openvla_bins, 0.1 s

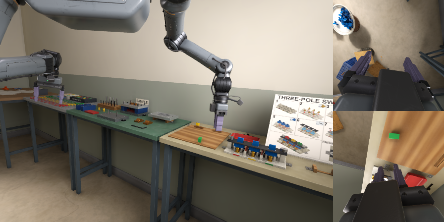R 252 79 849, -5 98 21, 7 -21 98, 30. L -598 -56 879, -26 92 29, 89 11 44, 94. Base. Camera 334, 5 -98 -21

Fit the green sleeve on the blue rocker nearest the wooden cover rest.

120 128 132 130 93 120 81 128 128 128 128 128 128 255 128 128 128
